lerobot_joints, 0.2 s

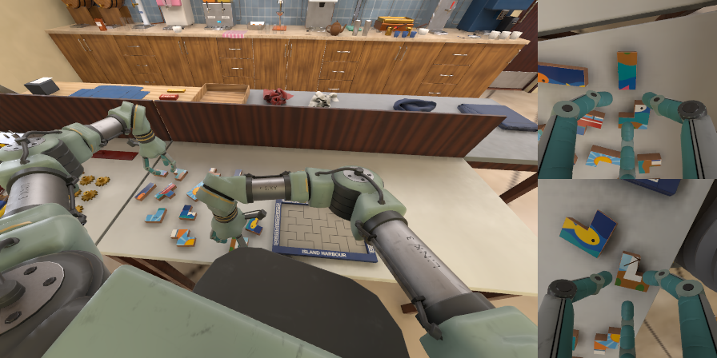R joints 76 -20 -97 92 -138 107 79, 288 207 45, 0 0 -100, -100 1 0, 46, tips 0 -31 147, 27 16 147, -27 16 146. L joints 74 68 -83 59 -120 96 -3, 469 619 51, 0 -1 -100, 82 58 0, 46, tips 0 31 147, 27 -15 147, -27 -16 147. Torso joints 356. Base. Head 19 48. Camera 100 30 589, 63 21 -75, 32 -95 0
{"right_j1.pos": 76.2, "right_j2.pos": -19.8, "right_j3.pos": -96.6, "right_j4.pos": 91.9, "right_j5.pos": -137.7, "right_j6.pos": 107.4, "right_j7.pos": 79.1, "right_grip.pos": 33, "right_thumb_x.pos": 0.0, "right_thumb_y.pos": -31.0, "right_thumb_z.pos": 146.8, "right_index_x.pos": 27.3, "right_index_y.pos": 15.7, "right_index_z.pos": 146.8, "right_middle_x.pos": -26.7, "right_middle_y.pos": 15.7, "right_middle_z.pos": 146.4, "left_j1.pos": 74.0, "left_j2.pos": 68.1, "left_j3.pos": -82.8, "left_j4.pos": 59.3, "left_j5.pos": -119.8, "left_j6.pos": 95.9, "left_j7.pos": -2.9, "left_grip.pos": 32, "left_thumb_x.pos": 0.0, "left_thumb_y.pos": 30.6, "left_thumb_z.pos": 146.7, "left_index_x.pos": 26.8, "left_index_y.pos": -15.1, "left_index_z.pos": 146.9, "left_middle_x.pos": -27.3, "left_middle_y.pos": -15.5, "left_middle_z.pos": 146.8, "t1.pos": 356.0, "forward.pos": 0.0, "left.pos": 0.0, "turn_left.pos": 0.0, "pan.pos": 18.8, "tilt.pos": 48.1}

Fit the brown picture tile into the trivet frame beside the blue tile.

{"right_j1.pos": 76.2, "right_j2.pos": -19.7, "right_j3.pos": -96.6, "right_j4.pos": 92.0, "right_j5.pos": -137.7, "right_j6.pos": 107.4, "right_j7.pos": 79.1, "right_grip.pos": 33, "right_thumb_x.pos": 0.0, "right_thumb_y.pos": -31.1, "right_thumb_z.pos": 146.8, "right_index_x.pos": 27.1, "right_index_y.pos": 15.5, "right_index_z.pos": 147.1, "right_middle_x.pos": -27.2, "right_middle_y.pos": 15.4, "right_middle_z.pos": 147.1, "left_j1.pos": 73.6, "left_j2.pos": 66.5, "left_j3.pos": -82.8, "left_j4.pos": 50.4, "left_j5.pos": -118.4, "left_j6.pos": 94.8, "left_j7.pos": -9.7, "left_grip.pos": 33, "left_thumb_x.pos": 0.0, "left_thumb_y.pos": 30.7, "left_thumb_z.pos": 146.7, "left_index_x.pos": 27.5, "left_index_y.pos": -15.9, "left_index_z.pos": 147.2, "left_middle_x.pos": -27.6, "left_middle_y.pos": -16.1, "left_middle_z.pos": 146.8, "t1.pos": 356.0, "forward.pos": -0.1, "left.pos": -0.1, "turn_left.pos": 0.0, "pan.pos": 18.8, "tilt.pos": 48.1}
